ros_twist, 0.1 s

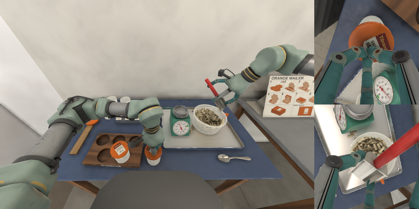R 538 -300 1049, 27 38 -89, 73 -68 -7, 88, tips 0 -11 147, 67 40 145, -53 42 145. L 349 9 895, -4 -6 -100, 49 87 -7, 0, tips 0 10 145, 5 -2 145, -6 -2 145. Base. Head 0 40. Camera 111 -2 1368, 76 0 -65, 0 -100 0

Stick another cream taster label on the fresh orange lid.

right_twist: {linear: {x: 0.000, y: 0.000, z: 0.000}, angular: {x: 0.00, y: 0.00, z: 0.00}}
right_gripper: {position: 0.074}
right_thumb: {thumb_x: 0.000, thumb_y: 0.000, thumb_z: 0.000}
right_index: {index_x: 0.000, index_y: 0.000, index_z: 0.000}
right_middle: {middle_x: 0.000, middle_y: 0.000, middle_z: 0.000}
left_twist: {linear: {x: 0.004, y: 0.006, z: -0.024}, angular: {x: -0.61, y: 0.33, z: 0.00}}
left_gripper: {position: 0.000}
left_thumb: {thumb_x: 0.000, thumb_y: 0.000, thumb_z: 0.000}
left_index: {index_x: 0.000, index_y: 0.000, index_z: 0.000}
left_middle: {middle_x: 0.000, middle_y: 0.000, middle_z: 0.000}
cmd_vel: {linear: {x: 0.000, y: 0.000}, angular: {z: 0.00}}
head: {pan: 0.00, tilt: 0.00}
